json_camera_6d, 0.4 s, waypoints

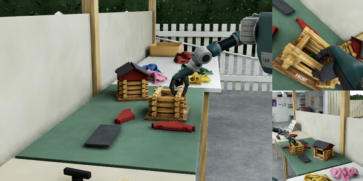R 218 14 1717, -1 97 23, -98 -5 19, 22, tips 14 29 124, 24 67 126, 6 67 125, -10 42 56, -22 42 51. Base. Camera 524, -1 -97 -23
{"arm": {"position": [0.218, 0.014, 1.717], "rotation": [-0.201, 0.227, -0.953, -0.980, -0.052, 0.194], "gripper": 0.022, "thumb": [0.014, 0.029, 0.124], "index": [0.024, 0.067, 0.126], "middle": [0.006, 0.067, 0.125], "ring": [-0.010, 0.042, 0.056], "little": [-0.022, 0.042, 0.051]}, "base": [0.000, 0.000, 0.000]}

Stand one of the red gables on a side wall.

{"arm": {"position": [0.217, 0.002, 1.715], "rotation": [-0.201, 0.227, -0.953, -0.980, -0.053, 0.194], "gripper": 0.063, "thumb": [0.015, 0.007, 0.125], "index": [0.024, 0.088, 0.126], "middle": [0.006, 0.088, 0.125], "ring": [-0.010, 0.040, 0.062], "little": [-0.021, 0.040, 0.057]}, "base": [0.000, 0.000, 0.000]}
